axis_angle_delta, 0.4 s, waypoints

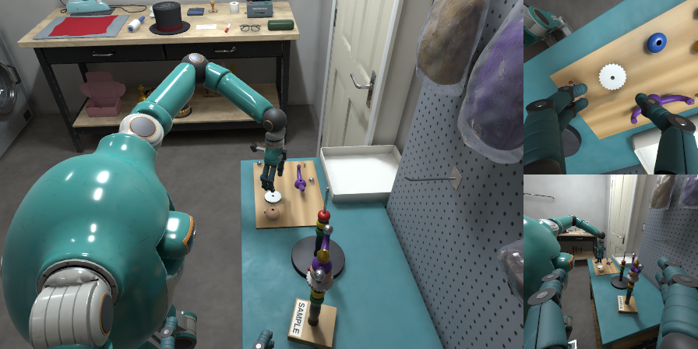R 266 -306 410, 32 95 -7, 94 -31 13, 126, tips 0 -75 146, 12 74 147, -12 74 147. L 411 370 101, 1 -2 -100, 49 87 -1, 68, tips 0 44 146, 12 -41 147, -12 -41 147. Base. Camera 323 -564 934, 4 76 -65, 100 -6 -1

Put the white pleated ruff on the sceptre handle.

right position: 0.0 0.0 0.0
left position: -0.2 0.7 -2.2; rotation: 0.96 0.29 0.05 0.5; gripper: 6.6; thumb: 0.0 -0.2 -0.1; index: 0.0 0.0 -0.1; middle: 0.0 -0.1 0.0
base: 0.0 0.0 0.0
